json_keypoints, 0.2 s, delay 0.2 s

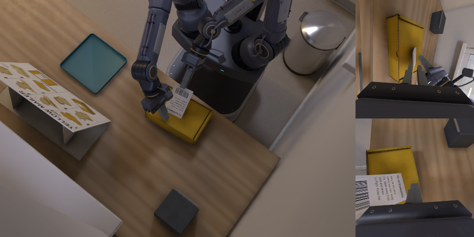R 574 11 84, 18 52 -84, 98 -11 14, 0. L 448 13 139, 78 7 -62, 62 -1 79, 12. Base. Camera 1006 247 1513, -30 -13 -95, -53 85 5
{"right": {"points": [551.9, -50.7, 184.1, 564.0, 12.3, 82.2, 583.7, 10.0, 85.1]}, "left": {"points": [354.1, 4.5, 213.1, 458.2, 12.7, 151.9, 438.3, 13.1, 126.6]}, "base": [0.0, 0.0, 0.000]}

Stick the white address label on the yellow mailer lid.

{"right": {"points": [543.7, -45.1, 215.0, 552.9, 18.4, 113.1, 573.0, 16.8, 116.0]}, "left": {"points": [360.0, 7.1, 202.6, 460.5, 15.4, 136.7, 448.0, 15.6, 120.8]}}
